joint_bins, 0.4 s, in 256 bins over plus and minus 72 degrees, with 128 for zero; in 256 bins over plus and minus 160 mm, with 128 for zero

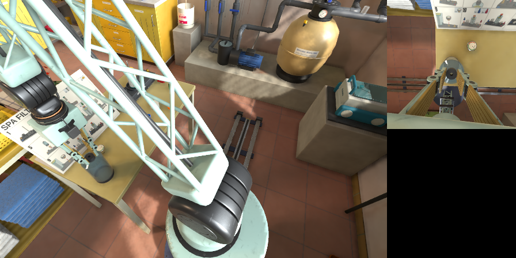R joints 4 31 136 1 13 1, 550 -40 979, 0 0 -100, -11 -99 0, 33. Torso joints 199. Base. Camera 10 141 1623, 25 -57 -78, -92 -40 0

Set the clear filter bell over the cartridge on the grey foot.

130 125 126 128 132 127 34 128 128 128 128
